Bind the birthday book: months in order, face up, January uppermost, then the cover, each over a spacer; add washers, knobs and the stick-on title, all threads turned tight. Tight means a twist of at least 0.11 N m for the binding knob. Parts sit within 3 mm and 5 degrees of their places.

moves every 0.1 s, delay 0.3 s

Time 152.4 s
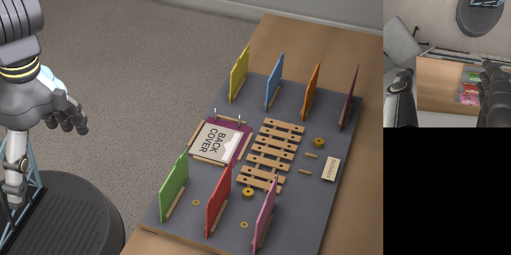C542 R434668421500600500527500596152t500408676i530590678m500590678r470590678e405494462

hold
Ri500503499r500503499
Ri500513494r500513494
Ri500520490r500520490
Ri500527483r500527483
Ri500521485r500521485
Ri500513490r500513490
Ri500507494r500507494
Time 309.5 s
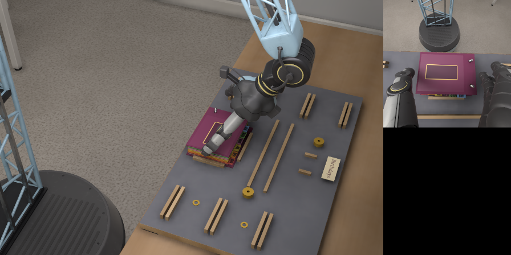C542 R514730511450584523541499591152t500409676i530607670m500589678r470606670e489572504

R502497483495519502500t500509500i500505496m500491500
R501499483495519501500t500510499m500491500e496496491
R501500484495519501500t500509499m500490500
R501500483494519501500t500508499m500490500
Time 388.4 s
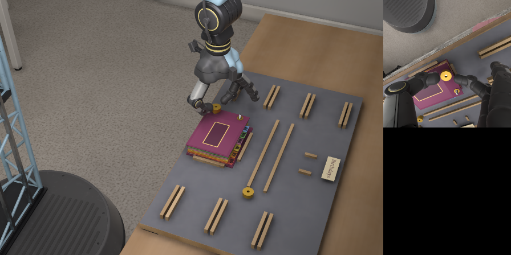C542 R510732531501600501580499561028t500473658i530608670m500524660r470608670e491548535

R508497468500505500500i500505495r500508493
R511500457500506500500
R513500451500507500500
R513500447500508500500i500501499
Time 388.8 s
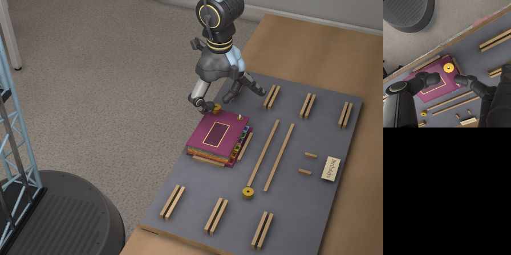C542 R511728526501600500581499558027t500474658i530622659m500524660r470617663e490545533

R513499446500509500500r500505496e498508477
R513500446500509500500e498509479
R514499447499508500500e498510479
R514500446499508500500r500501499e498512477
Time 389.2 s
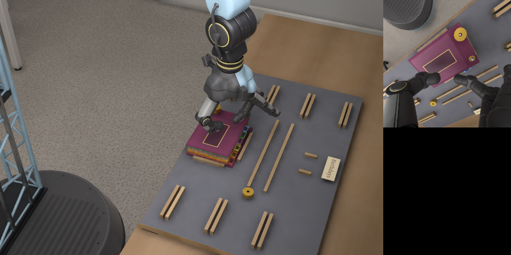C542 R517728506501600500587499549027t500474658i530624657m500524660r470621661e489547522

R514500447500508500500e498513479
R513500449500508500500
R511505457499507500500
R508512467499505499500
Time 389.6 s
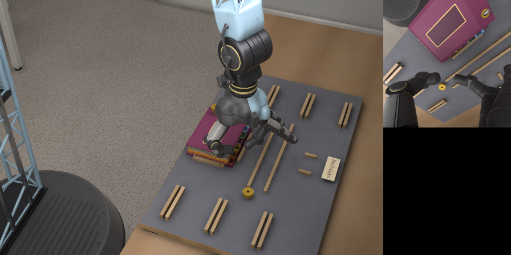C542 R522728487500600500592500540027t500474658i530624657m500524660r470625657e488551513

R504519482
R502520492500501499500
R501515498
hold
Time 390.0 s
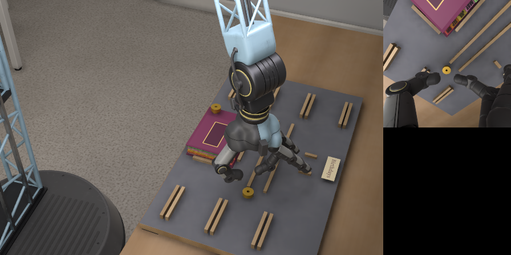C542 R527731468500600500595500530027t500474658i530624657m500524660r470625657e488558506

R500501501
hold
hold
R500502500500497500500
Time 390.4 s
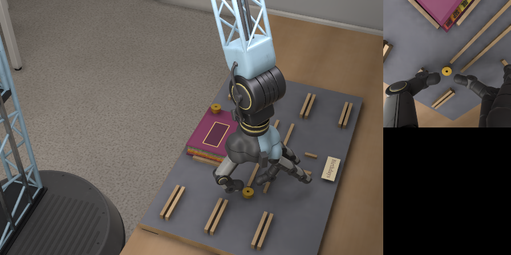C542 R527736467501600500595499530027t500474658i530624657m500524660r470625657e488564504

R500504500499494500500
R500506500499492500500
R501506500500492500500
R500506500500492500500
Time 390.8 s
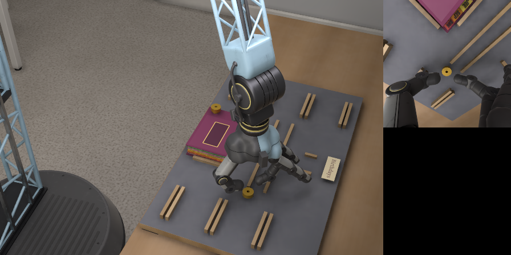C542 R527737467501600500595499532027t500474658i530624657m500524660r470625657e488564503

R500506499500492500500
R500508500500494500500
R500509500500496500500
R500507501
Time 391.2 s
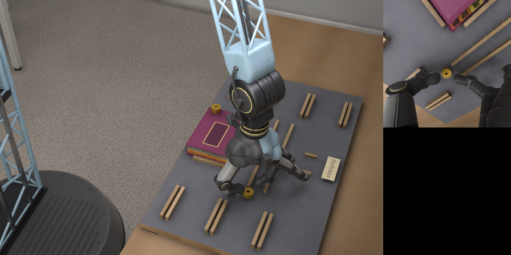C542 R527739467501600499590500543027t500474658i530624657m500524660r470625657e488566502

hold
hold
Rt500502500m500498500
Rt500505500m500494500
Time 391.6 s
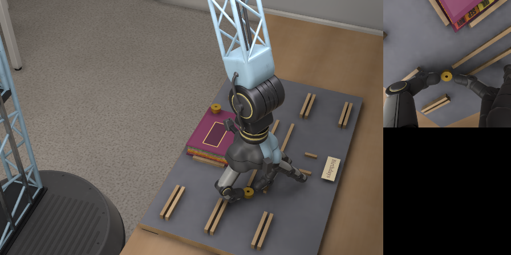C542 R527742467501600500588500547027t500474658i530624657m500524660r470625657e488569501

hold
Rt500504500m500494500
Rt500499499m500499499
Rt500500499i500498502m500496498r500497502
Ri500497503r500495504
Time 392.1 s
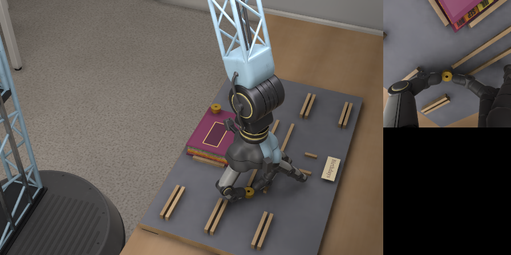C542 R527742467501600499588500547019t500477659i530624657m500520661r470625657e488569501

Rt500502499i500495504r500493506
Ri500494505r500493505
Ri500493505m500497499r500492506
Ri500494504r500494504
Ri500495504r500496503
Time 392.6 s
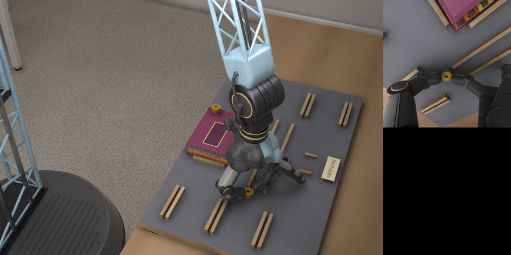C542 R527742467501600499588500547018t500477658i530621660m500518660r470620661e488569501

R500496500500499500500
R500489500i500497503
R500485505500497500500
R499486513500494500500
